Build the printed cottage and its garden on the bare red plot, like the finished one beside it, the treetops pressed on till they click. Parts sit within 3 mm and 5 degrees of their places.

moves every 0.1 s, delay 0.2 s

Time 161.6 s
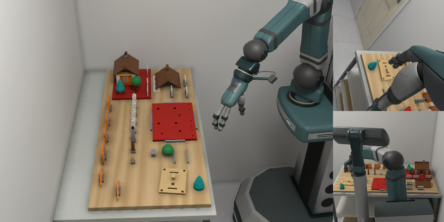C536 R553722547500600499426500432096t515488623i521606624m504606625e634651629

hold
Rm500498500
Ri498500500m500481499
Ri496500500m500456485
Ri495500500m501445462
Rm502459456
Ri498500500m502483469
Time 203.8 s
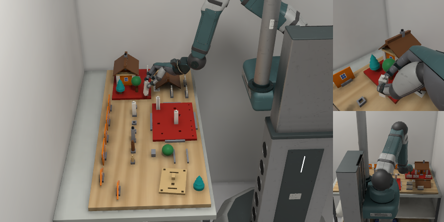C536 R479752649434567466451495587005t516532625i516559626m506544570e557637634

hold
B496500500
B489500499
B480500499
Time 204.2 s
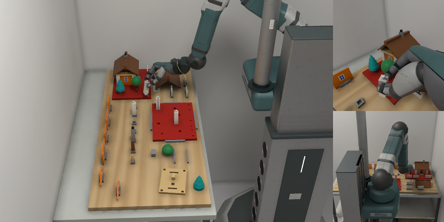C536 R479751649434567466451495587005t516532625i516559626m506544570e557637634

B472500500
B464500500
B456500500
B450500500
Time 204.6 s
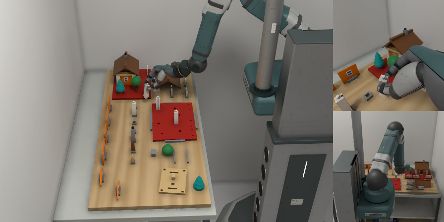C536 R480751641433567467451495587005t516532625i516559626m506544570e558637628

B444500500
B438500499
B433500499
B429500498
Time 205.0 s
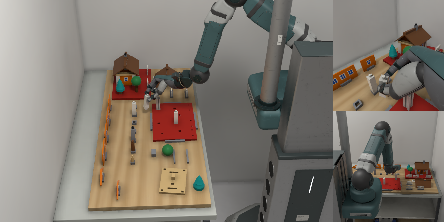C536 R481751620433567467451495587005t516532625i516559626m506544570e559637608

B427500498
B425500498
B424500499
B424500499
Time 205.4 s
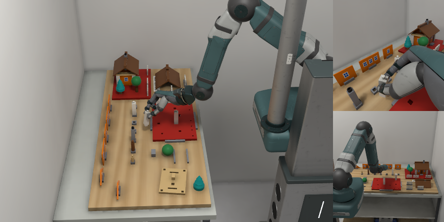C536 R482751592433567467452495587005t516532625i516559626m506544570e560637580

B425500498
B427500498
B430500498
B434500499
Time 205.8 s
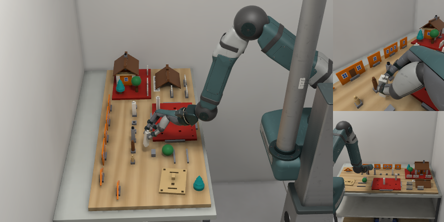C536 R483751561433567467452495588005t516532625i516559626m506544570e561637549

B438500499
B444500499
B450500499
B457500499
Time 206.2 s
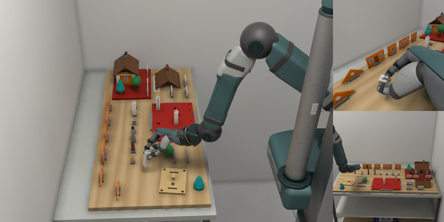C536 R484751535433567468452495588005t516532625i516559626m506544570e562637522

B464500499
B472500499
B481500499
B489500500
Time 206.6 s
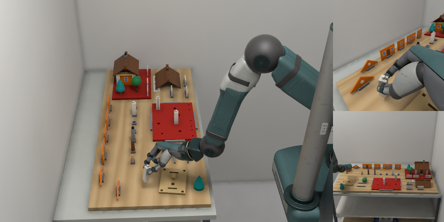C536 R485751520433567468453495588005t516532625i516559626m506544570e563637504

hold
hold
hold
R503494521500504500500
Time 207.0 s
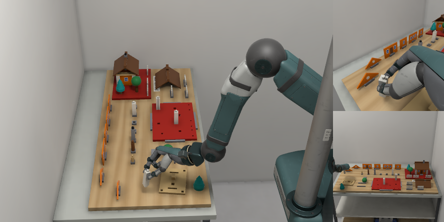C536 R485751515433567468453495588005t516532625i516559626m506544570e563637498

R505489541500508500500
R506490556500510500500
R507497560500511500500
R507500562500511500500
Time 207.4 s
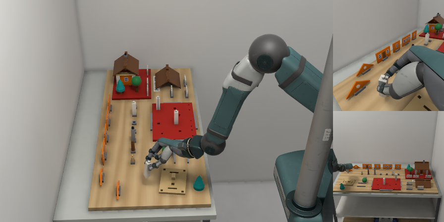C536 R486749525431567472459495591005t516532625i516559626m506544570e565636502

R508500563500511499500
R508499564501510499500
R508499564501510500500
R508500564501510500500
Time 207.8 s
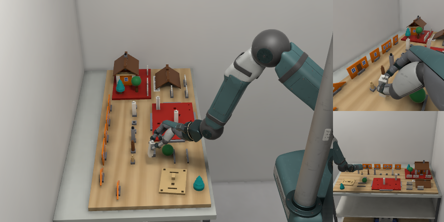C536 R488748550428567483473495596005t516532625i516559626m506544570e568637511

R508500563500510500500
R509500563500509500500
R509499563500509500500
R509500564501508500500
